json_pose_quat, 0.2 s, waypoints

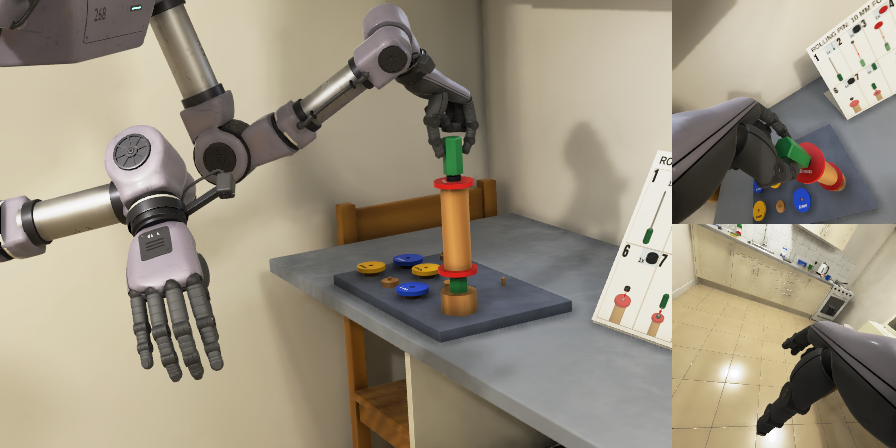R 308 -393 229, 24 -2 -97, 28 -96 9, 96, tips 15 -12 123, 26 105 124, 5 106 125, -16 106 122, -40 102 103. L 481 353 298, 1 -1 -100, -69 -72 0, 19, tips 15 -23 124, 22 -70 126, 5 -44 72, -11 -40 64, -27 -37 58. Base. Camera 702 -1442 623, -22 95 -24, 97 21 -7
{"right": {"position": [0.308, -0.393, 0.229], "rotation": [0.029, 0.982, 0.144, 0.117], "gripper": 0.096, "thumb": [0.015, -0.012, 0.123], "index": [0.026, 0.105, 0.124], "middle": [0.005, 0.106, 0.125], "ring": [-0.016, 0.106, 0.122], "little": [-0.040, 0.102, 0.103]}, "left": {"position": [0.481, 0.353, 0.298], "rotation": [0.004, 0.928, -0.371, 0.006], "gripper": 0.019, "thumb": [0.015, -0.023, 0.124], "index": [0.022, -0.070, 0.126], "middle": [0.005, -0.044, 0.072], "ring": [-0.011, -0.040, 0.064], "little": [-0.027, -0.037, 0.058]}, "base": [0.000, 0.000, 0.000]}

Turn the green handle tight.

{"right": {"position": [0.307, -0.393, 0.229], "rotation": [0.028, 0.982, 0.145, 0.117]}, "left": {"position": [0.480, 0.352, 0.298], "rotation": [0.000, 0.990, -0.143, 0.001], "middle": [0.005, -0.044, 0.073], "ring": [-0.011, -0.040, 0.065], "little": [-0.027, -0.038, 0.059]}}
